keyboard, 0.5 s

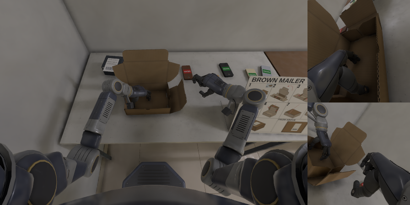R 207 525 398, -40 82 40, -58 -57 58, 28, tips 16 17 106, 16 77 107, 6 43 74, -10 40 66, -22 39 59. L -71 666 401, 1 100 1, -85 1 -52, 80, tips 14 2 124, 24 -94 126, 6 -92 125, -10 -41 64, -21 -39 58. Base. Head 0 59. Camera 682, 0 86 51, 100 0 0

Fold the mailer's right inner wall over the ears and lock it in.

R> d2 f1 w1 j1 L> x1
